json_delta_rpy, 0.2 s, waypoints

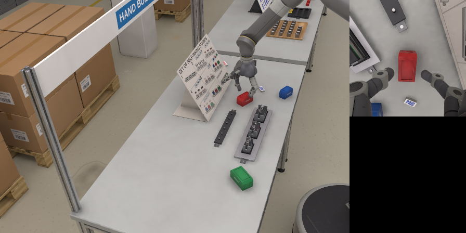R 452 -478 934, 0 0 -100, 37 -93 0, 56, tips 0 -41 176, 30 125 157, 0 38 178, -30 125 157. Base. Camera 1157 1015 2028, -17 -78 -60, -96 27 -7

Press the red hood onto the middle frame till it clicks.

{"arm": {"position": {"x": -0.6, "y": -0.1, "z": -16.5}, "rotation": {"roll": -0.1, "pitch": -0.1, "yaw": 0.0}, "thumb": {"thumb_x": 0.0, "thumb_y": -0.2, "thumb_z": -0.1}, "index": {"index_x": 0.0, "index_y": -0.1, "index_z": 0.1}, "middle": {"middle_x": 0.0, "middle_y": 0.1, "middle_z": -0.1}, "ring": {"ring_x": 0.0, "ring_y": 0.0, "ring_z": 0.1}}, "base": {"forward": 0.1, "left": 0.0, "turn_left": 0.0}}
